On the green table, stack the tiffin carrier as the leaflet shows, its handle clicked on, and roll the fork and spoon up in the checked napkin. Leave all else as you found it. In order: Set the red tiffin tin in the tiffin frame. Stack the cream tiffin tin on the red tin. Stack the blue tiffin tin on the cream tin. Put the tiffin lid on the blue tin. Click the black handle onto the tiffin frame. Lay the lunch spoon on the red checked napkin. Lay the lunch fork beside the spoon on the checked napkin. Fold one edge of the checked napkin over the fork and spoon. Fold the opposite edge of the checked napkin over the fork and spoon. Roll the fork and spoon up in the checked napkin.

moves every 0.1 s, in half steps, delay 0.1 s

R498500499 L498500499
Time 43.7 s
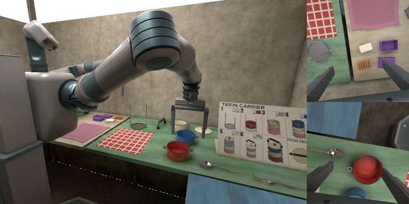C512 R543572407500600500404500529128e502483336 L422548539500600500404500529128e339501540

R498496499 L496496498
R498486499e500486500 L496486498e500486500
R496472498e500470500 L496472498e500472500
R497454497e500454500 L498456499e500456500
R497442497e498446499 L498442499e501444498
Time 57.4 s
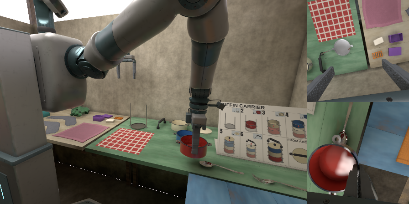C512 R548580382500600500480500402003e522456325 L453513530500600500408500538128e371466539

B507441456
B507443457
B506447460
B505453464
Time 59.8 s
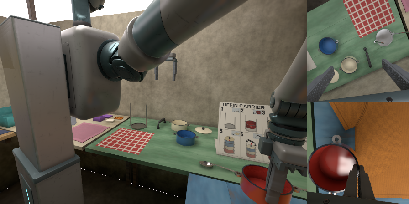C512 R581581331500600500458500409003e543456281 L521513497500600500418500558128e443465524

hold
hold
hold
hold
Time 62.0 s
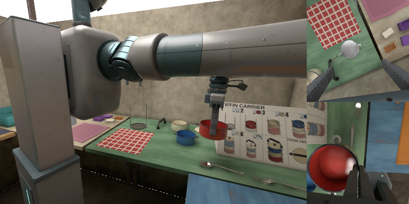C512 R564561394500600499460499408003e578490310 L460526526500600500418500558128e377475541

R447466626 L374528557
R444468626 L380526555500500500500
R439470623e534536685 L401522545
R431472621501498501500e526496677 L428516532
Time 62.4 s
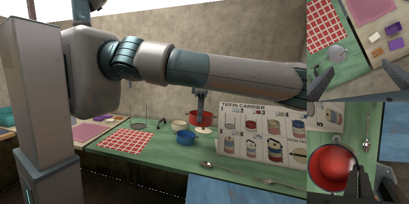C512 R557556412500600500461500408003e588506339 L442530535500600500418500558128e356480537

R427474617e519460664 L460510517
R423478613e508442661 L482504507
R416480608503498500500e496448658
R410484606e485448658
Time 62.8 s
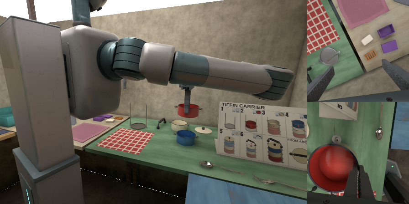C512 R545551435500600499462499408003e592504368 L430533541500600500419501558128e347482534

R405486603e475460657 Le501492501
R403490598e464474651
R398490596501498501500
R395494593e444478645
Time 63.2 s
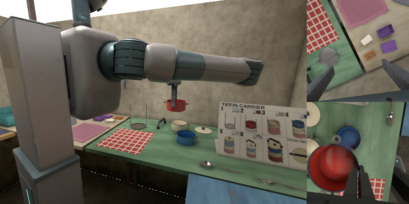C512 R531548451500600500462500407003e589496395 L430533541500600500418500558128e347482534

R392496590e438464640 Le501502501
R391496589e431462633
R389496584503498500500
R388498583
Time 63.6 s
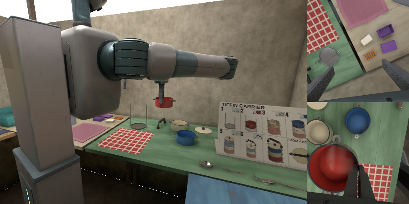C512 R512547469500600499463499407003e579492419 L430533541500600500418500558128e347482534

R388498583
R386498581
R386500581
R386500581503498500500
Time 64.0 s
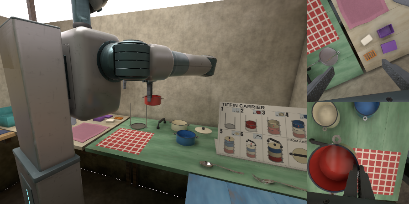C512 R493547483500600499464499407003e564490439 L430533541500600500418500558128e347482534

R388500580
R395500576
R415500559
R440500542
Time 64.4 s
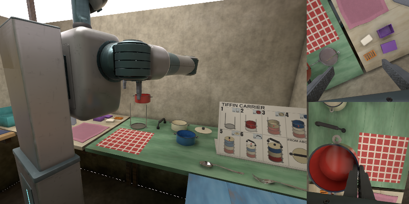C512 R474547497500600499465500406003e546489454 L430533541500600500418500558128e347482534

R467500521
R486500508
hold
hold
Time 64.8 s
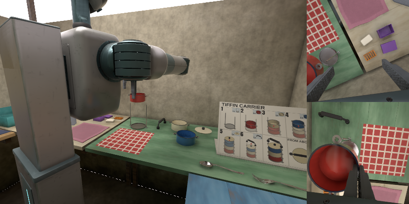C512 R466547503500600500465500406003e538489459 L430533541500600500418500558128e347482534

hold
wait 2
R504500496 L500500494
hold
R503500494
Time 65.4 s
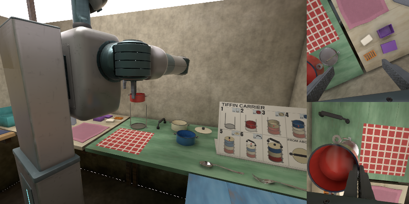C512 R466547503500600500465500406003e538489459 L429533541500600500418500558128e347482534

L501500496
hold
hold
R503516497500502500500
R503534497
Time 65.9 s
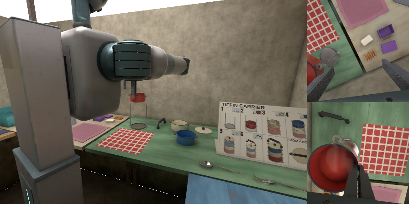C512 R466547502500600500465500406003e539489459 L430533541500600500418500558128e347482534

R503558497500504500500
R503570497
R501570499
R500566497e500534497
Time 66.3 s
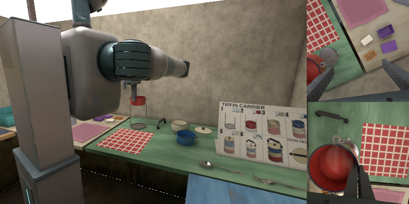C512 R467555502500600500463500407003e539494459 L430533541500600500418500558128e347482534

R500560497
R500564497
R503580497
R501600496
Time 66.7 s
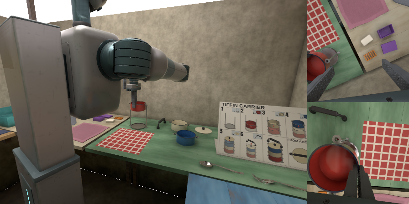C512 R467565502500600500463500407003e539500458 L430533541500600500418500558128e347482534

R501614499
R500618497
R500612497
R500600497
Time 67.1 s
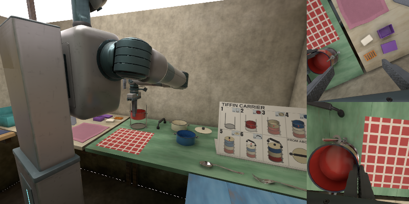C512 R467581502500600500463500407003e538511457 L430533541500600500418500558128e347482534

R500578497
R500552497
R500528497
hold
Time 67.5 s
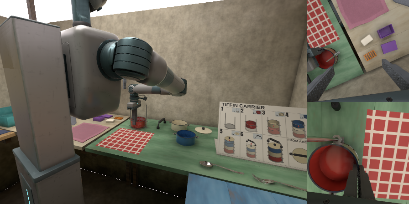C512 R467598502500600500463500407003e537520455 L430533541500600500418500558128e347482534

R500504497
hold
hold
R500504497500500500538 L500500497500500500460
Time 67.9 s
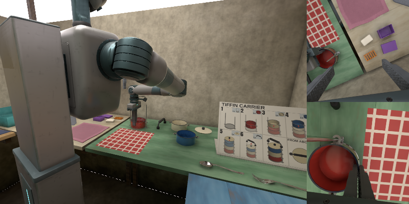C512 R467599502500600500463500407003e536521455 L430533541500600500418500558128e347482534

L500500497500500500460
L500500497500500500460
L500500497500500500460
L500500497500500500460
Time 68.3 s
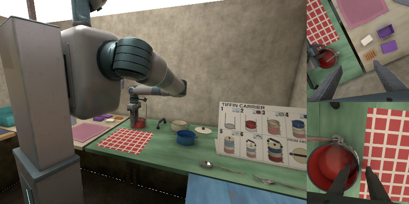C512 R467599502500600500463500407041e536521455 L430533541500600500418500558084e347482534

L500500497500500500479
hold
hold
R501492499e501486504 L510504496500496500500
R501478499e503480506 L523508494501490501500
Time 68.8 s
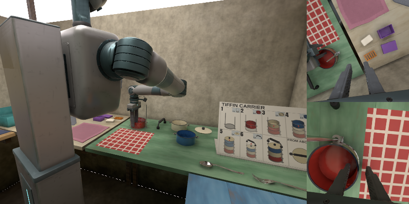C512 R467599502500600500463500407041e536521455 L429533541500600499419501558031e347482534

R504452493 L548518492501482501500
R511426486 L578530488500470500500
R530418468 L603540485500460500500
R557436441 L616546484501454499500e609510530
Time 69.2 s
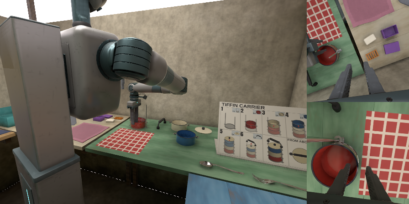C512 R467592502500600500463500407041e538516455 L436535540500600500414500550031e353482536

R578460417 L623548482501450499500e616508526
R591476404 L625548481501450499500
R595484400e599486419 L623548479501450499500
R595486400e598480411 L622548478500450500500
